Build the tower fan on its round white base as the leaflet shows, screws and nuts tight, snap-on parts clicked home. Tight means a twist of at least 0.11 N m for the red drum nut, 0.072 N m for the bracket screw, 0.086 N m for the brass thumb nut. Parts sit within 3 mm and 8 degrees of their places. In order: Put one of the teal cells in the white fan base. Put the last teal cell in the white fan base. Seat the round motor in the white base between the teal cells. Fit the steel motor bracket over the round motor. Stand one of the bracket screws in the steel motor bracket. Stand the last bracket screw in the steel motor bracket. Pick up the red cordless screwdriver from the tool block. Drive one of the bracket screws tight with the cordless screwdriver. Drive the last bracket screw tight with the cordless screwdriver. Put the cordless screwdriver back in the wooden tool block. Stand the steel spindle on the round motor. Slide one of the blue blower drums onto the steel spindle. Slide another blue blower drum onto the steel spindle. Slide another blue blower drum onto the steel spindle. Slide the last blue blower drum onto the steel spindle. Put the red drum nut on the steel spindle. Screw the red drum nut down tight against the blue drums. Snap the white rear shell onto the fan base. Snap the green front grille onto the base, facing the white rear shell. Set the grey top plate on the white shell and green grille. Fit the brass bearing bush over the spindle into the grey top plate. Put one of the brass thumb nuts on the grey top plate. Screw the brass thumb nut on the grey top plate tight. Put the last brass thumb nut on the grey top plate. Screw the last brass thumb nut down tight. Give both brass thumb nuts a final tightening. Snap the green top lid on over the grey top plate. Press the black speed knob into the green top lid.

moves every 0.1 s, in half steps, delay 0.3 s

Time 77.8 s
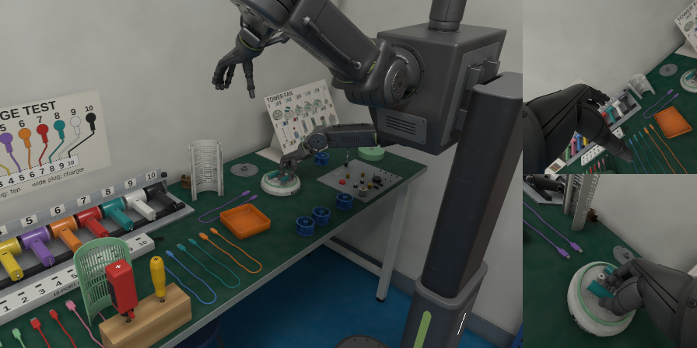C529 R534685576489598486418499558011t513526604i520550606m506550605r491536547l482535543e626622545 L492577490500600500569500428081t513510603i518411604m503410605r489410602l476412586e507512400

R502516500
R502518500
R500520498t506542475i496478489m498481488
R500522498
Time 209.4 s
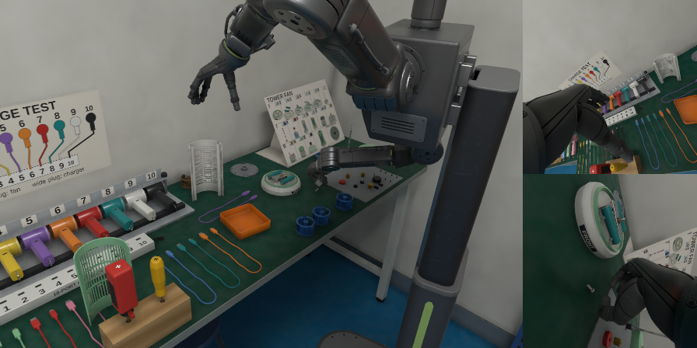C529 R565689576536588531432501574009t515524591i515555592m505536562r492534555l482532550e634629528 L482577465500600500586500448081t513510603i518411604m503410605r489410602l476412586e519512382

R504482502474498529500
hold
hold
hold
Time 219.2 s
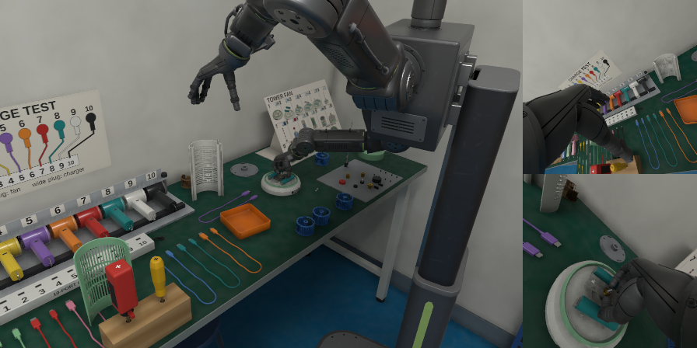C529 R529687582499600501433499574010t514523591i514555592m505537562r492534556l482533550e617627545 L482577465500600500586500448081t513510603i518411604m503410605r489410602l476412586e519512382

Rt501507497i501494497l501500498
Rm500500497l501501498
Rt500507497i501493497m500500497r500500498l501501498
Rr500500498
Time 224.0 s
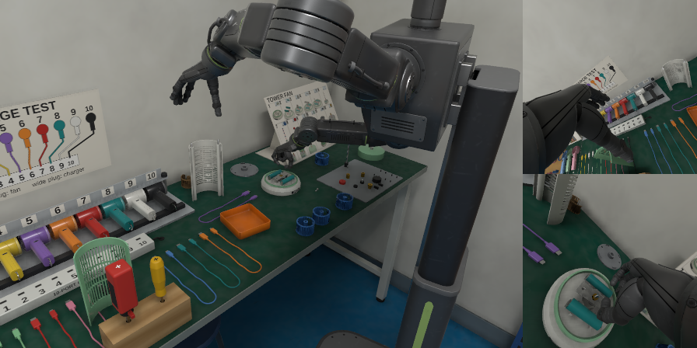C529 R530678582500600500427500569013t514521591i514558591m505536562r492534555l482533549e620626549 L471578462492599510582512444081t513510603i518411604m503410605r489410602l476412586e518527373

L451608541509524529500
L467618577506528531500
L487622613504532531500
L507622648504534531500e487692613
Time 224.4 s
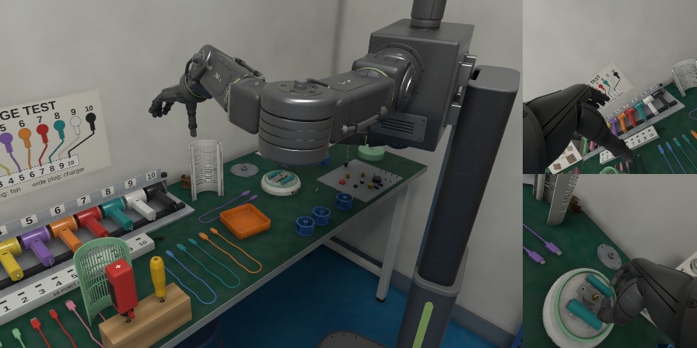C529 R530678582500600500427500569013t514521591i514558591m505536562r492534555l482533549e620626549 L459588460481596520574527438081t513510603i518411604m503410605r489410602l476412586e516554369

L531616679507534529500e494678636
L557604702509536527500e504660652
L581586715509536525500
L603566720511536525500
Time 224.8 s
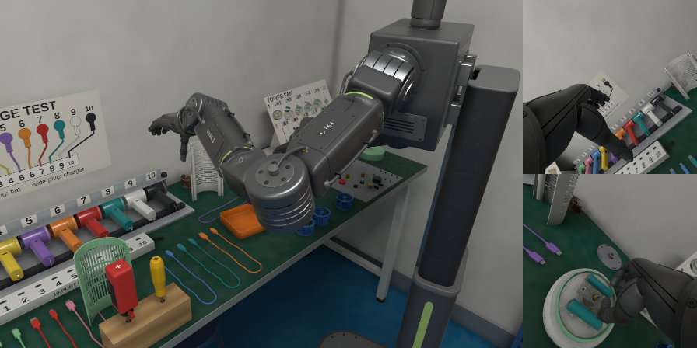C529 R530678582500600500427500569013t514521591i514558591m505536562r492534555l482533549e620626549 L453608475470592527557540428081t513510603i518411604m503410605r489410602l476412586e513586380

L620542715511536525500
L629520704511534525500
L631500687511532527500
L626486662511530525500
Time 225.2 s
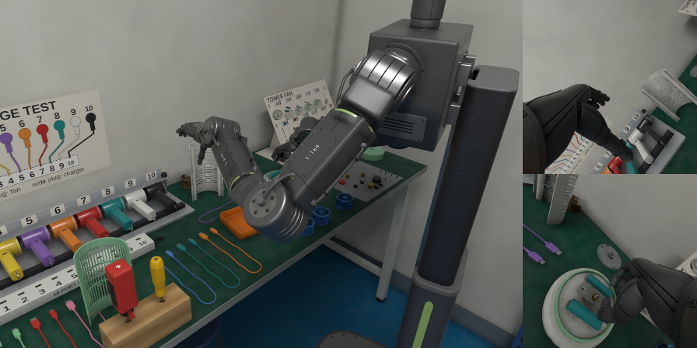C529 R530678582500600500427500569013t514521591i514558591m505536562r492534555l482533549e620626549 L463624508464586537536550421081t513510603i518411604m503410605r489410602l476412586e514609404

L613476634509526523500
L595476602508522519500
L570478571506516515500
L543484541505510509500
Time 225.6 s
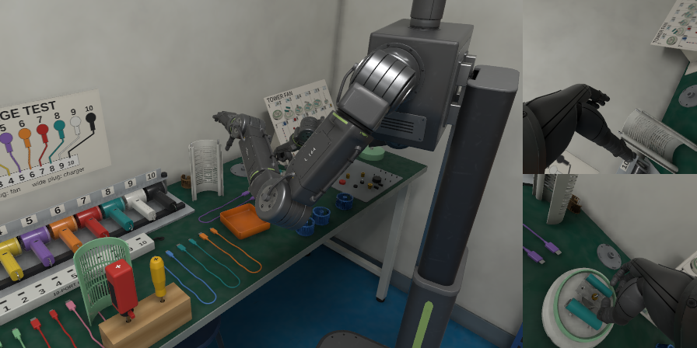C529 R530678582500600500427500569013t514521591i514558591m505536562r492534555l482533549e621626549 L483626540460578549514558419081t513510603i518411604m503410605r489410602l476412586e520619428

L522492519
hold
hold
hold
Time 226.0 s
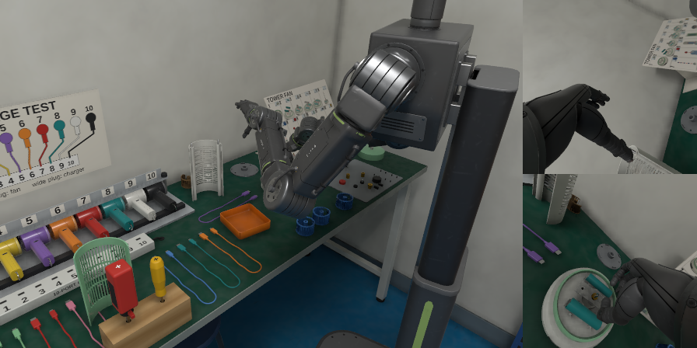C529 R530678582500600500427500569013t514521591i514558591m505536562r492534555l482533549e620626549 L496622555458572555500561421081t513510603i518411604m503410605r489410602l476412586e523621439

hold
hold
hold
L502496496
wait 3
L502542496
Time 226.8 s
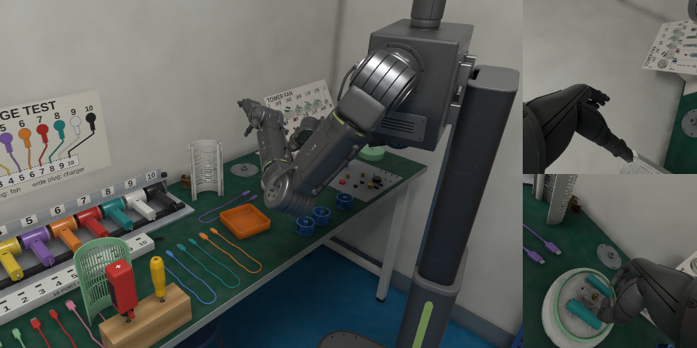C529 R530678582500600500427500569013t514521591i514558591m505536562r492534555l482533549e620626549 L497622556458572556499561421081t513510603i518411604m503410605r489410602l476412586e523621440

L502586496
L502620496
L500632496
L500636496
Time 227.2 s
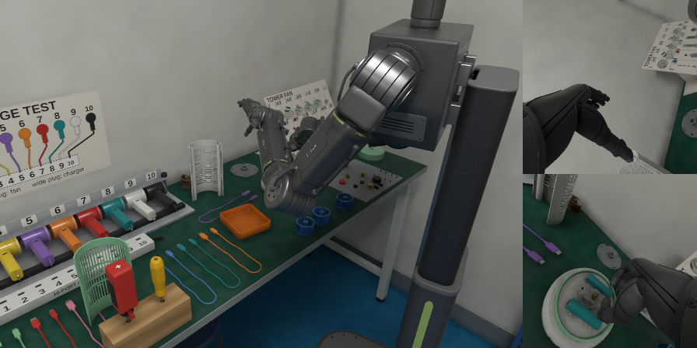C529 R530678582500600500427500569013t514521591i514558591m505536562r492534555l482533549e620626549 L497623555458572556499561421081t513510603i518411604m503410605r489410602l476412586e524621440

L502636496
L502636500
L499636506
L492634517
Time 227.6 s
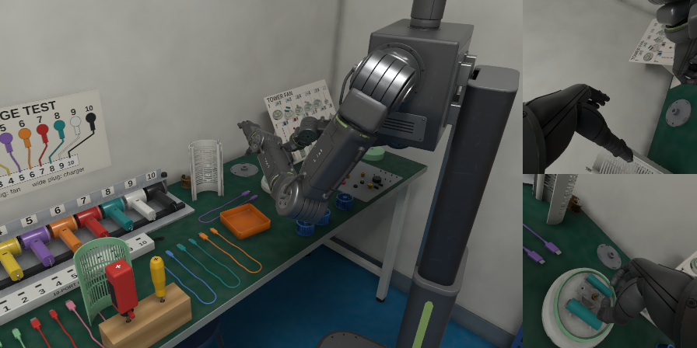C529 R530678582500600500427500569013t514521591i514558591m505536562r492534555l482533549e620626549 L497643555458571556499562421081t513510603i518411604m503410605r489410602l476412586e531625440

L489624525
L493586521500500500500
L499546510
hold
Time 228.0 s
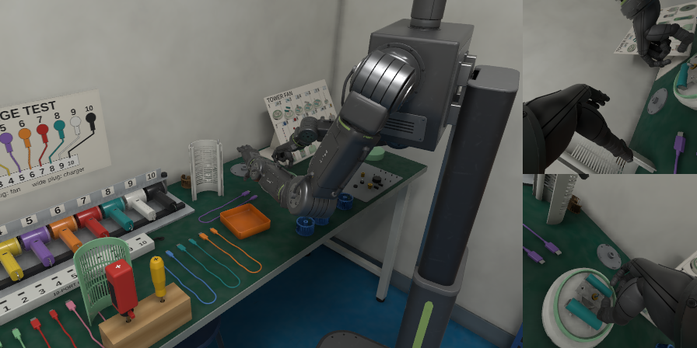C529 R530678582500600500427500569013t514521591i514558591m505536562r492534555l482533549e620626549 L496663556458571556499562421081t513510603i518411604m503410605r489410602l476412586e537626447

hold
hold
hold
R541504491493498505500t500501500i500499500
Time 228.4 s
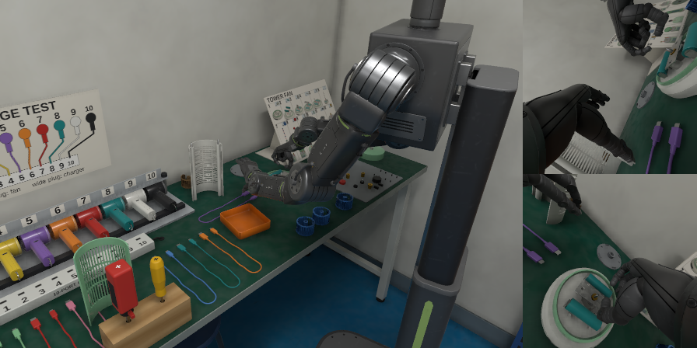C529 R530678583500600500427500569013t514521591i514558591m505536562r492534555l482533549e620626549 L495676560458571557499562422081t513510603i518411604m503410605r489410602l476412586e538623457

R583508482487498511500t500504499i500497499m500500499r500500499
R618512474482496516500t500501500i500499500m500500501r500500501l500499501
R630512471482498520500t500503499i500498499m500500499r500500499l500499500e639460500
R632514471480498520500t501500500i500499501m500500501r500500501e637448502
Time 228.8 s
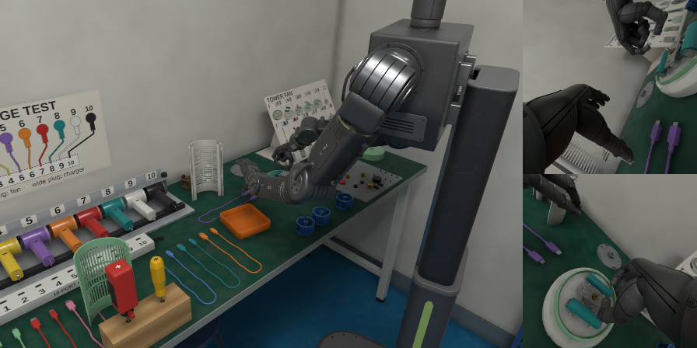C529 R531678582499600499427500568013t514522591i514558591m505536562r492534555l482533549e622626549 L495677560458571556499562421081t513510603i518411604m503410605r489410602l476412586e538623457

R624520472482498518500i500498500m500501500
R595536477484498514500t500503499i500496499m500500498r500500499l501501499
R564550483489498509500t500499500i500500501m500500501r499500500l501500501
R535542490i500501501m500500501r500500501
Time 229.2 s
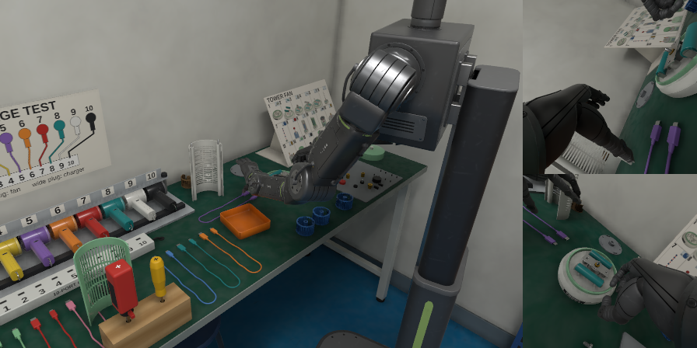C529 R550680578490599490426499567009t514525590i514556591m505536562r492534555l482532550e644621549 L495677559458571556499562421081t513510603i518411604m503410605r489410602l476412586e538623457

Rt500498501r500500501l500500501
R506510497
hold
hold
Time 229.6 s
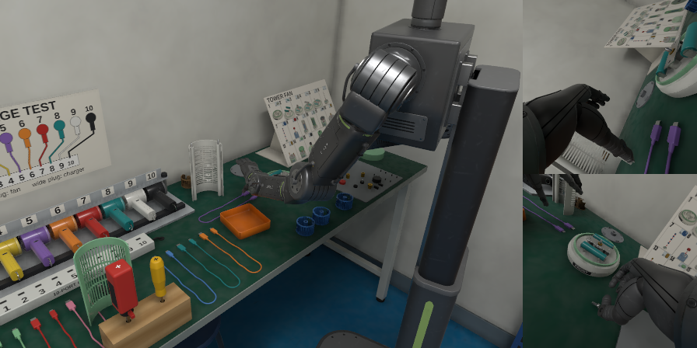C529 R563687575483597482425499567009t515524590i515555592m505536562r491534555l482533550e654616548 L495677559458571556499562421081t513510603i518411604m503410605r489410602l476412586e538623457

hold
hold
hold
R498498496
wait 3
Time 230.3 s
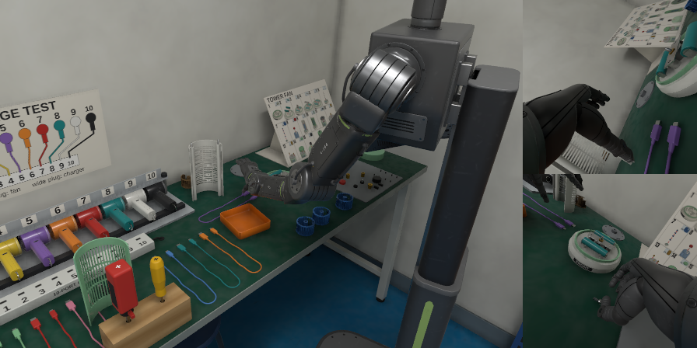C529 R563688575484597482425500567010t515524591i515555592m505537562r492534556l482533550e654616548 L495677560458571556499562421081t513510603i518411604m503410605r489410602l476412586e538623457

hold
R502520498
R502542500
R502554500
R502550500
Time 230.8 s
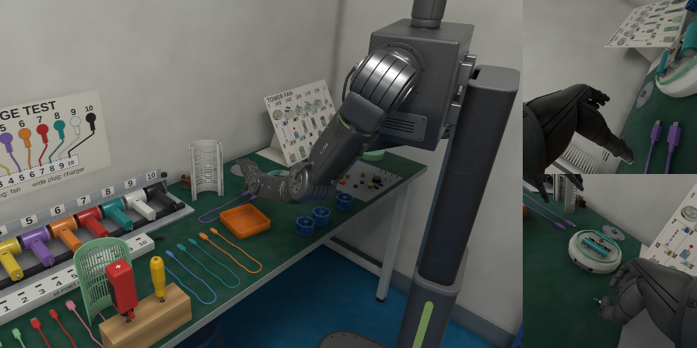C529 R563688575484597482425500567010t515524591i515555592m505537562r492534556l482533550e654616548 L495677560458571556499562421081t513510603i518411604m503410605r489410602l476412586e538623457

R502534498
R500516496502500502500
hold
hold
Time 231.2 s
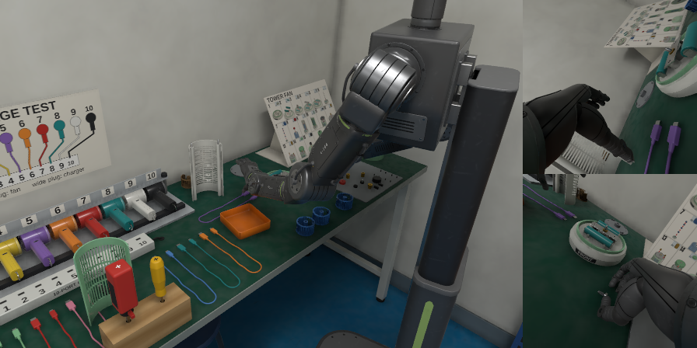C529 R563696575483597482425500567010t515524591i515555592m505537562r492534556l482533550e651618547 L495677560458571556499562421081t513510603i518411604m503410605r489410602l476412586e538623457

hold
hold
R500500500
R500500500500502498500
